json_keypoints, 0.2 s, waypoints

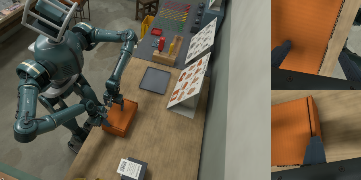R 436 -143 96, 44 17 -88, 19 -98 -10, 0. L 396 -9 92, 1 1 -100, -99 -13 -1, 100. Base. Camera 804 -584 1100, -27 58 -77, 88 47 5
{"right": {"points": [383.6, -163.4, 201.8, 434.3, -132.8, 96.9, 438.1, -152.3, 95.0]}, "left": {"points": [394.5, -9.4, 212.3, 336.4, -16.5, 91.5, 455.7, -0.8, 93.2]}, "base": [0.0, 0.0, 0.000]}

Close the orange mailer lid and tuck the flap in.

{"right": {"points": [384.1, -163.4, 201.2, 434.7, -132.6, 96.4, 438.6, -152.6, 94.4]}, "left": {"points": [394.9, -8.5, 204.3, 335.4, -15.9, 84.3, 454.4, -0.3, 84.4]}, "base": [0.0, -0.1, 0.000]}
